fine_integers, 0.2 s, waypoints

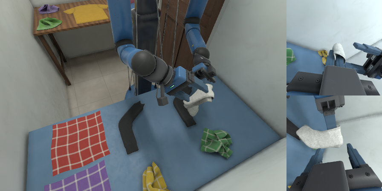R 505 -77 1052, 40 75 -53, 32 43 85, 70. L 507 -15 1021, 86 -51 -7, -36 -69 62, 6. Base. Camera 718 -380 1444, -55 25 -79, 39 92 2
50509,-7724,105154,7220,24826,14127,7036,50676,-1490,102148,18523,1262,14317,638,0,0,0

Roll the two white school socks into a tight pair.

50511,-7734,105174,7195,24863,14014,7186,50671,-1508,102188,18516,1254,14345,41,-3,-8,-6
